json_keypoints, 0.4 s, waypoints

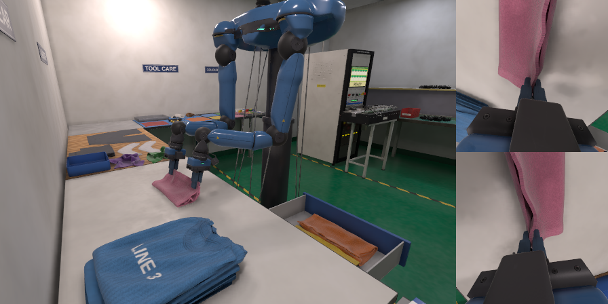R 443 -194 839, 23 1 -97, 97 4 23, 8. L 434 18 839, 23 1 -97, -97 -4 -23, 8. Base. Camera 898 840 1278, -59 -75 -29, -78 62 -1
{"right": {"points": [416.1, -195.0, 955.4, 429.8, -194.5, 835.3, 457.1, -193.5, 841.7]}, "left": {"points": [406.6, 16.9, 955.4, 420.7, 17.4, 835.4, 448.0, 18.5, 841.9]}, "base": [0.0, 0.0, 0.000]}

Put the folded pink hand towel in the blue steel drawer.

{"right": {"points": [462.0, -194.5, 1033.2, 464.7, -193.8, 912.5, 491.2, -192.9, 916.0]}, "left": {"points": [452.0, 18.1, 1033.6, 455.9, 18.7, 912.9, 481.9, 19.8, 916.6]}, "base": [-0.1, 0.1, 0.000]}
